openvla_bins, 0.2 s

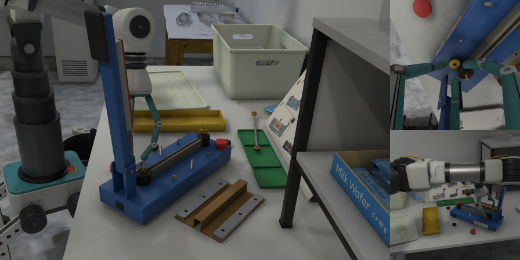R -140 62 923, -3 97 23, 86 14 -50, 32, tips 0 -23 200, 19 11 200, -20 11 200. Base. Camera 1282, 4 -89 -45

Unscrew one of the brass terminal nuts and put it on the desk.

127 138 130 127 129 127 48 128 128 128 128 128 128 128 128 128 128 128 128
